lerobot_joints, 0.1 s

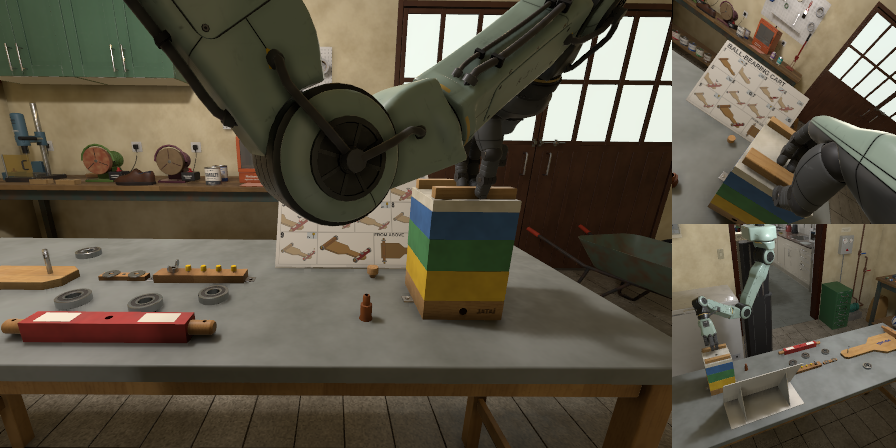R joints 70 30 95 38 -103 -47, 401 -492 254, 7 3 -100, 99 -12 6, 29, tips 14 32 148, 28 81 150, 5 81 150, -13 49 79. Torso joints 772. Camera -97 -208 325, 96 -9 -26, -9 -100 1
{"j1.pos": 70.2, "j2.pos": 29.5, "j3.pos": 95.3, "j4.pos": 37.6, "j5.pos": -102.5, "j6.pos": -46.9, "grip.pos": 25, "thumb_x.pos": 14.1, "thumb_y.pos": 32.5, "thumb_z.pos": 148.1, "index_x.pos": 27.6, "index_y.pos": 80.8, "index_z.pos": 149.7, "middle_x.pos": 4.7, "middle_y.pos": 81.0, "middle_z.pos": 149.6, "ring_x.pos": -13.2, "ring_y.pos": 48.8, "ring_z.pos": 79.4, "t1.pos": 772.2}

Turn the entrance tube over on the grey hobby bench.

{"j1.pos": 70.2, "j2.pos": 29.9, "j3.pos": 95.6, "j4.pos": 37.7, "j5.pos": -103.1, "j6.pos": -46.4, "grip.pos": 25, "thumb_x.pos": 14.0, "thumb_y.pos": 32.6, "thumb_z.pos": 148.1, "index_x.pos": 27.8, "index_y.pos": 80.4, "index_z.pos": 150.4, "middle_x.pos": 4.7, "middle_y.pos": 81.5, "middle_z.pos": 149.0, "ring_x.pos": -13.1, "ring_y.pos": 48.7, "ring_z.pos": 79.5, "t1.pos": 772.3}
